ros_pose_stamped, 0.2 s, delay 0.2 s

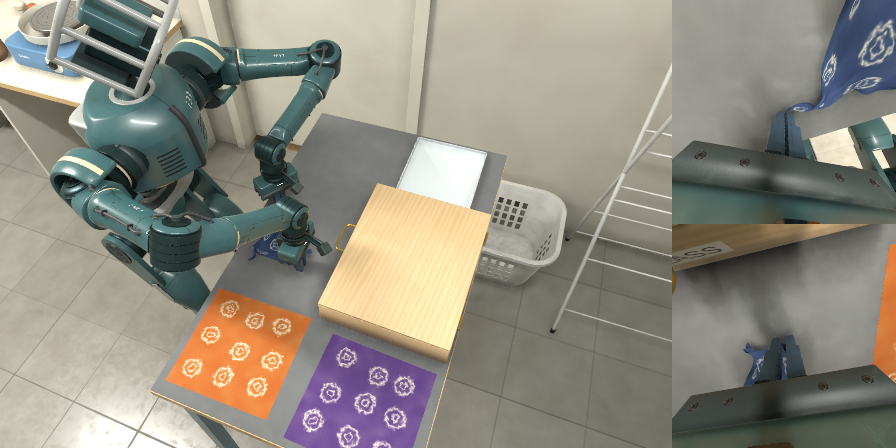R 428 -68 15, -1 0 -100, 3 -100 0, 8. L 293 92 15, -1 1 -100, -56 -83 0, 2. Base. Camera 827 -661 1091, -27 55 -79, 92 38 -5
right_pose: {position: {x: 0.4284, y: -0.0683, z: 0.0150}, orientation: {x: 1.000, y: 0.015, z: -0.003, w: 0.002}}
right_gripper: {position: 0.0078}
left_pose: {position: {x: 0.2932, y: 0.0916, z: 0.0150}, orientation: {x: -0.955, y: 0.295, z: 0.007, w: 0.002}}
left_gripper: {position: 0.0017}
base: {forward: 0.0000, left: 0.0000, turn_left: 0.000}

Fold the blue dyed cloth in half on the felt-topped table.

right_pose: {position: {x: 0.4284, y: -0.0681, z: 0.0152}, orientation: {x: 1.000, y: 0.016, z: -0.002, w: 0.001}}
right_gripper: {position: 0.0028}
left_gripper: {position: 0.0016}
base: {forward: 0.0001, left: 0.0000, turn_left: 0.000}
